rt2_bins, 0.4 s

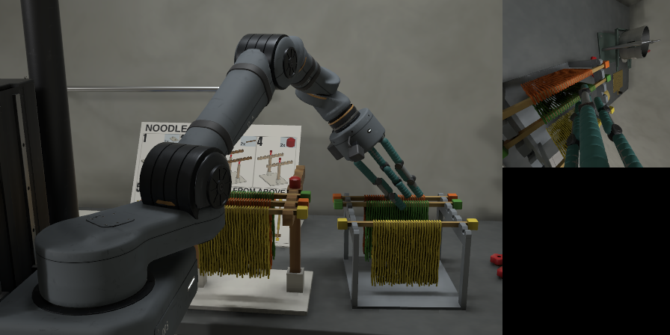R 497 591 171, 63 5 -78, 63 56 55, 34. Base. Camera 384 -712 581, -16 95 -26, 99 16 -2

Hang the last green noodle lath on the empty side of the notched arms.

0 128 128 111 129 129 128 210 128 128 128
